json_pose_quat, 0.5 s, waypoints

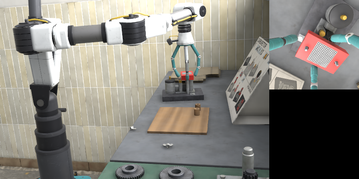R 654 102 110, 2 2 -100, 2 100 2, 76, tips 0 -44 199, 38 23 199, -38 23 200. Base. Camera 555 -1408 468, -10 96 -26, 99 8 -7
{"arm": {"position": [0.654, 0.102, 0.110], "rotation": [0.009, 0.012, 1.000, 0.009], "gripper": 0.076, "thumb": [0.000, -0.044, 0.199], "index": [0.038, 0.023, 0.199], "middle": [-0.038, 0.023, 0.200]}, "base": [0.000, 0.000, 0.000]}

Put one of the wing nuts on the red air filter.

{"arm": {"position": [0.653, 0.102, 0.148], "gripper": 0.075, "index": [0.038, 0.022, 0.199], "middle": [-0.038, 0.022, 0.200]}}
